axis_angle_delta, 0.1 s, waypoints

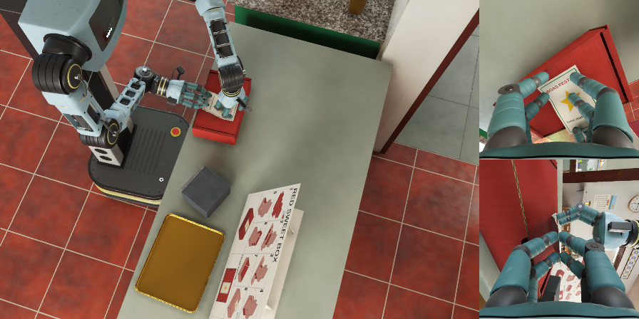R 360 -3 100, 98 -2 -21, 21 0 98, 0, tips 19 -8 131, 19 6 132, -19 7 131, -19 -6 131. L 451 -6 89, -1 0 -100, -59 -80 0, 30, tips 19 23 131, 19 -23 131, -19 -24 131, -19 23 131. Base. Camera 657 -760 1685, -8 34 -94, 97 23 0

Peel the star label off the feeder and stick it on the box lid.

right position: -0.1 0.0 0.4; rotation: -0.08 -0.96 0.29 0.1; gripper: 1.7; thumb: 0.0 -1.0 0.0; index: 0.0 1.0 -0.1; middle: 0.0 0.9 -0.1; ring: 0.0 -1.1 0.0
left position: 0.0 0.0 -0.9; rotation: -0.21 -0.42 0.88 0.6; gripper: 3.0; thumb: 0.0 0.0 0.1; index: 0.0 0.0 0.0; middle: 0.0 0.0 0.0; ring: 0.0 0.1 0.0
base: 0.0 0.0 0.0
